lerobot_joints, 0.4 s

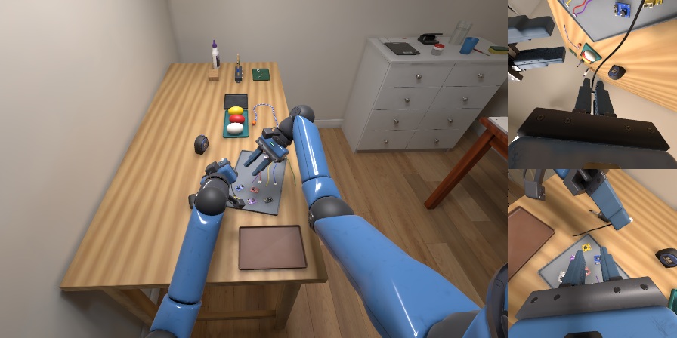R joints 5 49 58 49 -113 63, 660 -111 139, -14 70 -70, 80 50 34, 30. L joints -26 17 103 -16 -53 47, 675 -22 154, 91 -20 -37, -1 87 -50, 11. Torso joints 580. Camera 110 -15 707, 69 -13 -72, -18 -98 0
{"right_j1.pos": 4.9, "right_j2.pos": 49.3, "right_j3.pos": 58.2, "right_j4.pos": 48.6, "right_j5.pos": -113.4, "right_j6.pos": 63.3, "right_grip.pos": 32, "left_j1.pos": -26.3, "left_j2.pos": 17.4, "left_j3.pos": 102.7, "left_j4.pos": -16.4, "left_j5.pos": -53.3, "left_j6.pos": 47.4, "left_grip.pos": 12, "t1.pos": 579.8}

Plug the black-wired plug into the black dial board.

{"right_j1.pos": 13.7, "right_j2.pos": 44.7, "right_j3.pos": 47.0, "right_j4.pos": 54.7, "right_j5.pos": -111.1, "right_j6.pos": 73.0, "right_grip.pos": 32, "left_j1.pos": -24.6, "left_j2.pos": 20.8, "left_j3.pos": 100.5, "left_j4.pos": 5.3, "left_j5.pos": -66.6, "left_j6.pos": 77.0, "left_grip.pos": 8, "t1.pos": 579.9}
